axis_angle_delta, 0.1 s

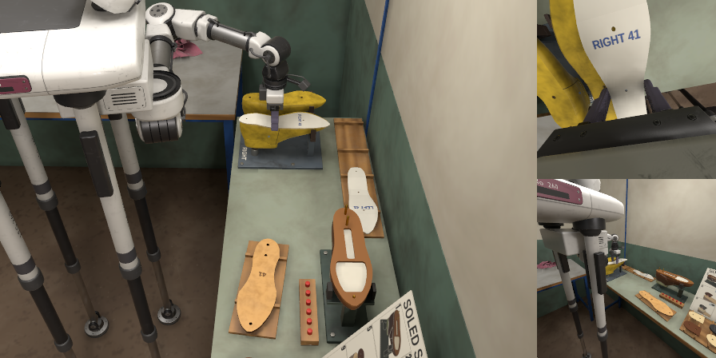R 561 140 175, 0 1 -100, -18 -98 -1, 58. Base. Camera 345 -1068 1041, 12 73 -67, 99 -16 0

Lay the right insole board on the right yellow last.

position: 0.6 2.8 -0.8; rotation: 0.16 0.00 0.99 0.6; gripper: 4.9
base: 0.0 0.0 0.0
